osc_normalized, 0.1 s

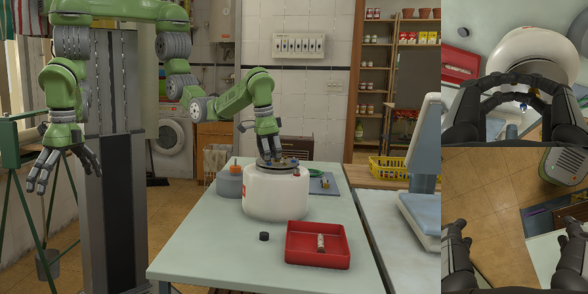R 511 -381 206, 0 -1 -100, -38 92 0, 126, tips 19 -86 139, 18 86 140, -18 86 139, -18 -86 139. L 607 229 189, 9 16 -98, -86 51 0, 0, tips 18 8 129, 18 -5 128, -18 -5 131, -18 6 131. Base. Camera 1480 -672 503, -76 61 -21, 62 78 1

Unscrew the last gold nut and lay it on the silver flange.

[0.000, 0.000, 0.000, 0.000, 0.000, 0.000, -1.00, 0.000, 0.000, 0.000, 0.000, 0.000, 0.000, 0.000, 0.000, 0.000, 0.000, 0.000, 0.000, 0.000, 0.000, 0.003, 0.000, -0.003, 0.021, 1.00, 0.000, 0.000, 0.000, 0.000, 0.000, 0.000, 0.000, 0.000, 0.000, 0.000, 0.000, 0.000, 0.003, 0.000, 0.000]
